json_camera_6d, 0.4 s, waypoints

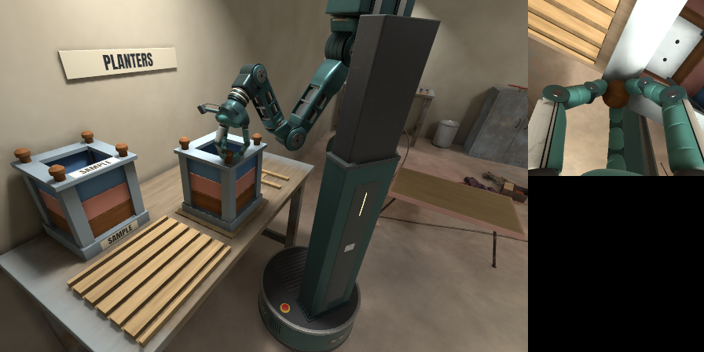R -112 -71 781, -18 90 41, 53 -26 81, 27, tips 0 -21 151, 18 10 151, -20 12 151. Base. Camera 1398, 6 -86 -50
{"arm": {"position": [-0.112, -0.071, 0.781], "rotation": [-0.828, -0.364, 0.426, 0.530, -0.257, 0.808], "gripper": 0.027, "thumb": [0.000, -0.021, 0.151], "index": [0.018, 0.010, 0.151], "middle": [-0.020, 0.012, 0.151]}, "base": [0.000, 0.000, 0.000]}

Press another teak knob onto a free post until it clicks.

{"arm": {"position": [-0.111, -0.088, 0.771], "rotation": [-0.828, -0.365, 0.427, 0.531, -0.260, 0.807], "gripper": 0.031, "thumb": [0.000, -0.024, 0.151], "index": [0.020, 0.012, 0.151], "middle": [-0.022, 0.013, 0.151]}, "base": [0.000, 0.000, 0.000]}
